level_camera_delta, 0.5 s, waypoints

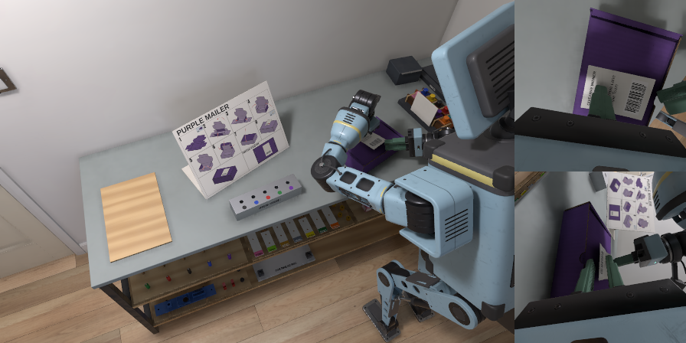R 470 1083 910, -92 34 20, -33 -94 7, 21. L 392 1097 987, 20 97 15, 59 1 -80, 0. Base. Camera 1184, -3 81 59, 100 4 0

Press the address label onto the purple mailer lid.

R567479524500523500523 L518496474500500500500 B500500500
